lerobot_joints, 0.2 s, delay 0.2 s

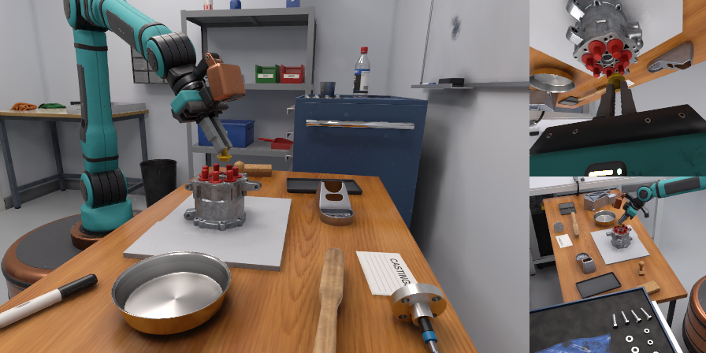R joints 38 1 111 16 33 -25, 645 -410 170, 55 -24 -80, 39 92 0, 11. Camera 834 -1044 287, -15 95 -27, 99 16 1
{"j1.pos": 37.7, "j2.pos": 0.9, "j3.pos": 111.0, "j4.pos": 16.2, "j5.pos": 33.0, "j6.pos": -25.3, "grip.pos": 10}

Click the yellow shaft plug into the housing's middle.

{"j1.pos": 38.7, "j2.pos": 1.3, "j3.pos": 112.0, "j4.pos": 16.9, "j5.pos": 31.9, "j6.pos": -26.3, "grip.pos": 0}
